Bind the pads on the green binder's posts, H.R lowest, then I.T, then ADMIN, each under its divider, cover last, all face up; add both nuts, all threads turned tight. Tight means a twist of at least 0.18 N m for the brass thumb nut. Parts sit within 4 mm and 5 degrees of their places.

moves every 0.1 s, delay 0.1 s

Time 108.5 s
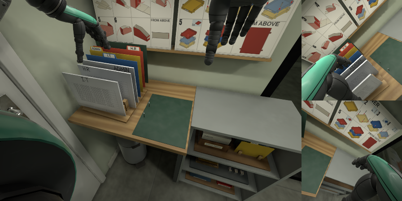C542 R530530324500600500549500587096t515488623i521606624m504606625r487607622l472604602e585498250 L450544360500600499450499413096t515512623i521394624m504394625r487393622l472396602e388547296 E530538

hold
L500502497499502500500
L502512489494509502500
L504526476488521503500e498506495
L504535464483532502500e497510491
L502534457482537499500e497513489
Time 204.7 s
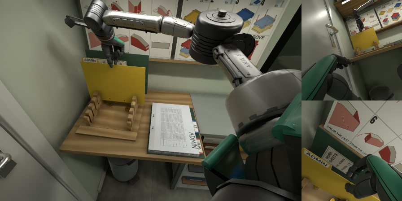C540 R458570393500600500512500599014t515532625i524561625m506561626r490541566l479539559e535522335 L431645236527559576518574436096t515512623i521394624m504394625r487393622l472396602e470586143 E462536

R500512500
R500507500
hold
hold
Rt500504500i500497500m500497500
Rt500506500i500495500m500494500
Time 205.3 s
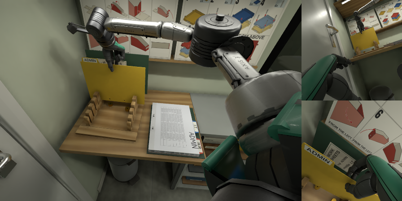C540 R458573393500600500512501599014t515532625i524561625m506561626r490541566l479539559e535523335 L431645236527559576518574436096t515512623i521394624m504394625r487393622l472396602e470586143 E462536

Rt500506500i500495500
Rt500506500i499495500m500494500
Rt500501500i499495500m500494500
Rt500503499i500497500m500499499
Rt501509497i499498499m500498498r500500499
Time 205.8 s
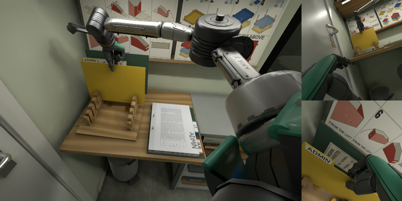C540 R458573393500600500512500599000t515538625i523553626m506552626r490541566l479539559e535523335 L431645236527559576518574436096t515512623i521394624m504394625r487393622l472396602e470586143 E462536

Rt502517494i499495497m499495496r500500497l500500498
R500499501t503525490i498492496m499491495
R500492501i498492496r500500497l501500497
R500483501r500500497
R500473501m499491495l501501497
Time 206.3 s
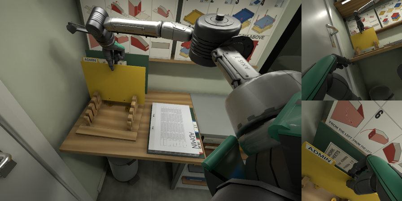C540 R458571393500600499512501599000t515541624i523552624m506552624r491540562l479539556e535523335 L431645236527559576518574436096t515512623i521394624m504394625r487393622l472396602e470586143 E462536

R500467501r500500497
R500466500i498491496l500500498
R500470499t503521491m499490495r499500497l500500498
R500481499
hold
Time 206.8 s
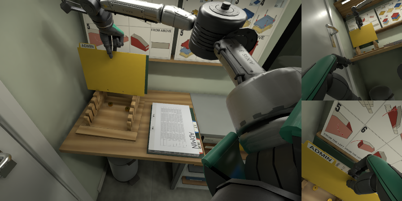C540 R458557393500600500512500599000t515541624i522553625m506552624r490540558l479540553e534518334 L431645236527559576518574436096t515512623i521394624m504394625r487393622l472396602e470586143 E462536

R500499500r500501498l500501499
hold
R504500500
R522500498494500501500t502521491r500502499l500501499
R543499496488500501500
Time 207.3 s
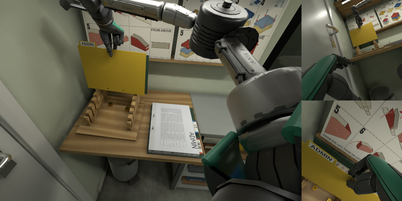C540 R461557392500600497512503599000t514541624i522553625m505552624r490542556l478541552e537518334 L431645236527559576518574436096t515512623i521394624m504394625r487393622l472396602e470586143 E462536

R556499496485500502500
R559500496485499502500
R558500495485499502500
R556500495484500502500e539504493
R555500495484500502500
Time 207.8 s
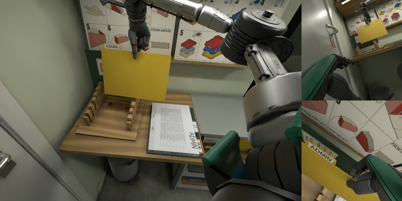C540 R486557389497597474511526596000t514541624i522553625m505552624r490543556l478542551e555520333 L430645236527559576518574436096t515512623i521394624m504394625r487393622l472396602e469586143 E462536

R556500495484500501500
R557500495484500501500
R556501495484500502500
R552505496485501502500
R548510496485503502500
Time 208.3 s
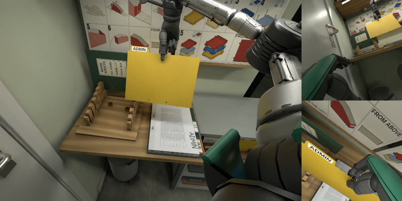C540 R515557386493586449510552585000t514541624i522553625m505552624r490543556l478542551e571524329 L430645236527559576518574436096t515512623i521394624m504394625r487393622l472396602e469586143 E462536

R539520497486506502500
R530529498486510502500
R522532498487513502500
R518529497489515503500
R515526495490516503500
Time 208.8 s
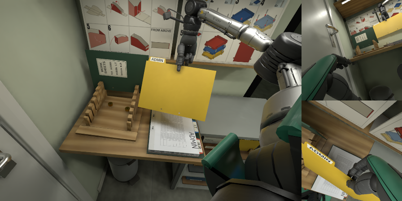C540 R532570383477569432521572566000t514541624i522553625m505552624r490543556l478542551e579530326 L431645235527559576518574436096t515512623i521394624m504394625r487393622l472396602e470586143 E462536

R514524494491516504500
R514523494491516504500
R514522493491516505500
R514522492492517506500
R513521491492517506500
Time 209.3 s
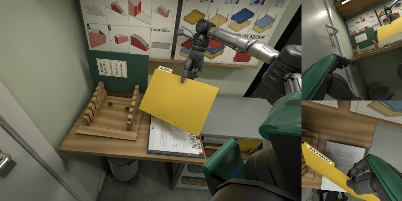C540 R538581380455557431531582548000t514541624i522553625m505552624r490543556l478542551e584534323 L431645236527559576518574436096t515512623i521394624m504394625r487393622l472396602e470586143 E462536

R512520490492516507500
R512519489493516507500t501521491
R512518489494516507500
R511517488494516508500
R511517487494516509500
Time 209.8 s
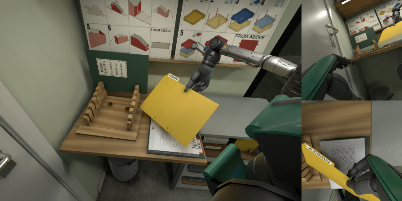C540 R543591375428540444530592526000t514541624i522553625m505552624r490543556l478542551e595538313 L430645236527559576518574436096t515512623i521394624m504394625r487393622l472396602e470586143 E462536

R511517486494517509500
R510516486495517509500
R509516486496516509500e518506475 Le501500500
R509516485496516509500
R509515485497516510500
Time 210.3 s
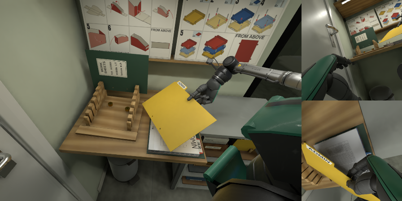C540 R548599369409523465521597511000t514541624i522553625m505552624r490543556l478542551e604540301 L431645236527559576518574436096t515512623i521394624m504394625r487393622l472396602e470586143 E462536

R509515484497517510500
R508514484498516510500
R508515484499516510500
R508515484499516510500
R507514484499517510500
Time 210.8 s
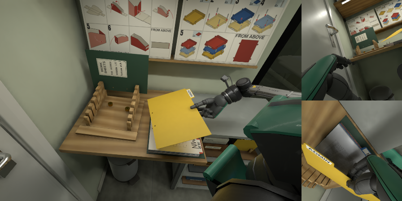C540 R552606361400505493505600504000t514541624i522553625m505552624r490543556l478542551e611542287 L431645236527559576518574436096t515512623i521394624m504394625r487393622l472396602e470586143 E462536

R506513485500515509500
R504508490500510506500
R501503496
hold
Rt500522491i499492497
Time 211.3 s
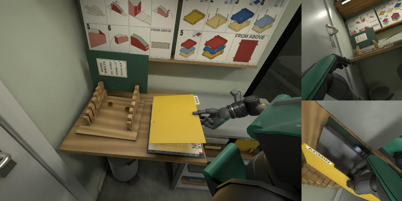C540 R553610358400497508497600503000t514541624i522553625m505552624r490543556l478542551e613544279 L430645236527559576518574436096t515512623i521394624m504394625r487393622l472396602e470586143 E462536

R500501500
R499505501500499499500
R498509503500499497500
R498511503500499497500
R498510502500500497500
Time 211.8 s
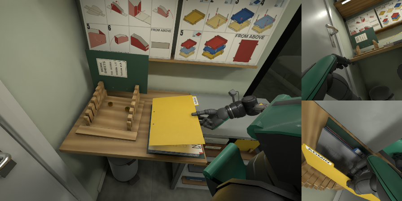C540 R553613359400500507500600503000t514541624i523553625m505552624r490543556l478542551e612544281 L431645236527559576518574436096t515512623i521394624m504394625r487393622l472396602e470586143 E462536

R498508501
R499506500
R500505500
R500505500
hold
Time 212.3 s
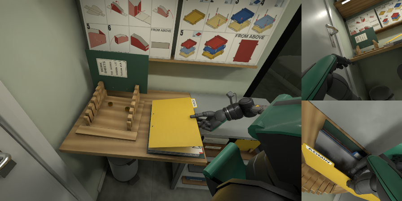C540 R552617359400501507502600503000t514541624i523553625m505552624r490543556l478542551e612544283 L430645236527559576518574436096t515512623i521394624m504394625r487393622l472396602e470586143 E462536

hold
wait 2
R500500500
hold
R501502499500501500500
R502502498
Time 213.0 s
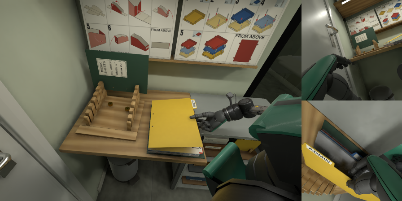C540 R552617359400501507502600503000t514541624i523553625m505552624r490543556l478542551e612544283 L430645236527559576518574436096t515512623i521394624m504394625r487393622l472396602e470586143 E462536

hold
hold
hold
R500500500499500492500
R500501500498500485500e501485500
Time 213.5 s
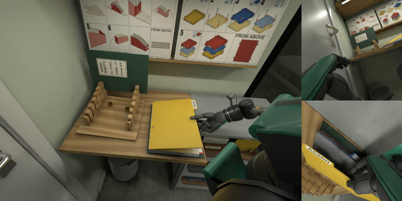C540 R553618358400505508505600503000t514541624i523553625m505552624r490543556l478542551e612543283 L430645235527559576518574436096t515512623i521394624m504394625r487393622l472396602e470586143 E462536

R500501499497500481500
R500501500497501480500
R500502500497501480500
R500503500498500480500
R500504500497500480500t501521491i498491496m500489494
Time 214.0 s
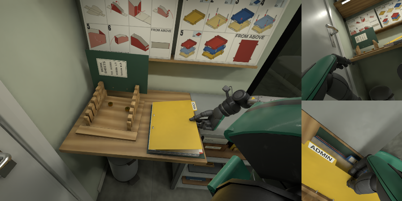C540 R553620358407535508535594498000t514542624i523553625m505553625r490543556l478542551e612535285 L431645236527559576518574436096t515512623i521394624m504394625r487393622l472396602e470586143 E462536

R499504500497501481500t500516493i499493497m500491495
R499504500498501485500t500505498i500497499m500497498
R500502500499500490500t500499500i500500499m499500500
R500501500499500495500t500499500i499501500m499501500
R499499500t500498500i499501500
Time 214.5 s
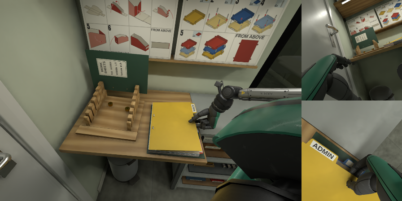C540 R553622358419558507558581496000t514540624i524555625m505555626r490543556l478542551e610530290 L431645236527559576518574436096t515512623i521394624m504394625r487393622l472396602e470586143 E462536

R499498500t500498500i500501500m500502499
Rt500493500i500505500m500505499r500499501l500499501
R502498500t501493500i500507500m501507499r500497503l500500503
R506498499t501495500i500505500m501505500r500498506l500499503
R510499499t501498500r500499504l501498506
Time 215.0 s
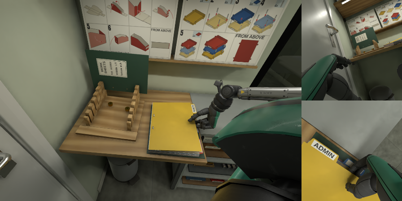C540 R554622358419559507558581495015t514532624i523562625m506562625r490540559l478541554e610529289 L431645236527559576518574436096t515512623i521394624m504394625r487393622l472396602e470586143 E462536

R513499499m501500500r500500503e503503493
R513498500500499499500r500500502l500500503e503502493
R511493501500498498500i500498500m500498500r500500504l500500502
R504480504500493495500t501505499
R495465509500487492500t501510498i500496499m500497499r500501500l501500499
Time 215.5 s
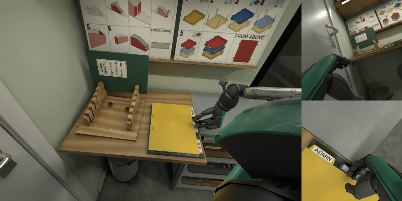C540 R559619359421561503561579498013t515533624i523561625m506561625r490540565l478539559e610529287 L430645236527559576518574436096t515512623i521394624m504394625r487393622l472396602e469586144 E462536

R486456515501484490500t500499500i501500500m500499500r500500501l500500501
R481454519501483490500t500496501l500500501
R476454523501483490500m500501501
R472455526502483490500
R468457528503484491500
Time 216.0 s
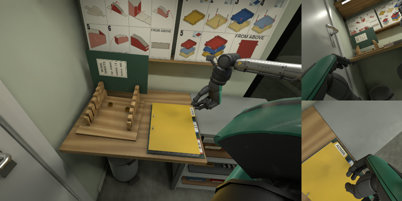C540 R551598367433573485571568516013t515533624i524561625m506561625r490540566l478539560e608530294 L430645236527559576518574436096t515512623i521394624m504394625r487393622l472396602e470586144 E462536

R466459528503485492500
R464461528503486492500
R462463528504486492500
R460464528504486492500
R459466528505486493500
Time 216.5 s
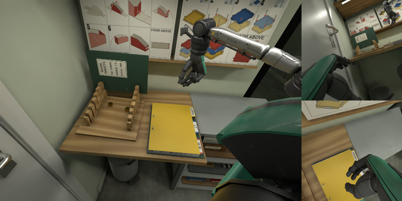C540 R532577382452584473573555541013t515533624i524561625m506561625r490540566l478539560e590537319 L430645236527559576518574436096t515512623i521394624m504394625r487393622l472396602e470586143 E462536

R458468527505486493500e452500534
R456470526506486493500
R454470525506486493500
R453473524507485493500
R452475523507485493500
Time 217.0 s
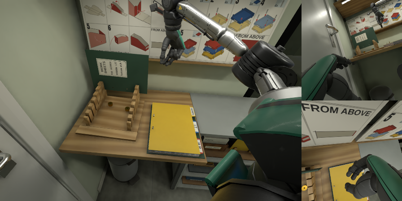C540 R513563394469590471567543561013t515533624i524561625m506561625r490540566l478539560e569536331 L430645236527559576518574436096t515512623i521394624m504394625r487393622l472396602e470586143 E462536

R451477522508484494500
R450480520509484494500
R450483518510484494500
R451486516510484495500
R453489514510483496500
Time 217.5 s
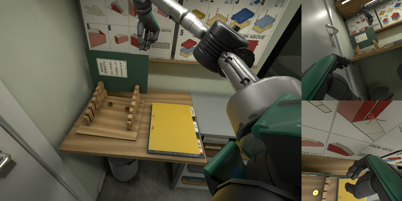C540 R486551405488597478548525584013t515533624i524561625m506561625r490540566l478539560e536526336 L431645236527559576518574436096t515512623i521394624m504394625r487393622l472396602e470586143 E462536

R457493512511483496500
R460498509511483497500
R465502507511483497500
R468507505511484498500
R471517503509487499500
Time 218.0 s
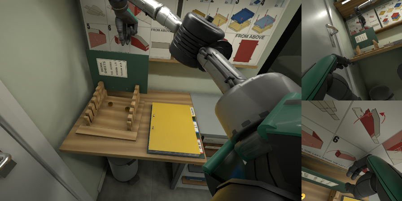C540 R467551410499600494522506597013t515533624i524561625m506561625r490540566l478539560e524524333 L431645236527559576518574436096t515512623i521394624m504394625r487393622l472396602e470586143 E462536

R474524501506490499500
R484519501503494500500
R494507501502498500500
hold
hold
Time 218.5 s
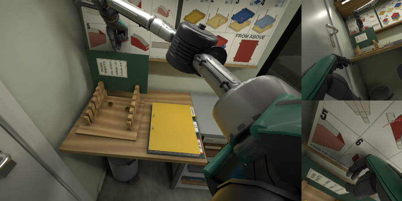C540 R460557410501600500513500599013t515533624i524561625m506561625r490540566l478539560e523528334 L431645236527559576518574436096t515512623i521394624m504394625r487393622l472396602e470586143 E462536

hold
hold
R499508500
R499515500
R500518501
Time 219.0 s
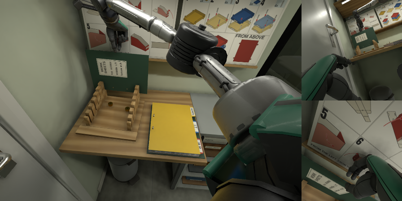C540 R460559410500600500513500599013t515533624i524561625m506561625r490540566l478539560e523528334 L431645236527559576518574436096t515512623i521394624m504394625r487393622l472396602e470586143 E462536

R500515501
R500514500
R500511499
R500507500
hold
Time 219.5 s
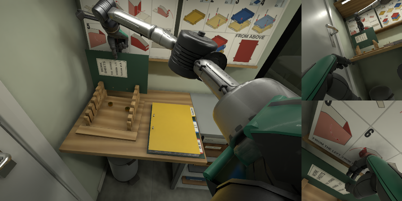C540 R460567410500600500513500599013t515533624i524561625m506561625r490540566l478539560e524532334 L431645236527559576518574436096t515512623i521394624m504394625r487393622l472396602e470586143 E462536

R500500500
Rt500503500i500497500m500497500
Rt500505500i500495500m500495500
Rt500505500i499495500m500494500
Rt500500499i499495500m500494500
Rt500499500i500495500m500494500
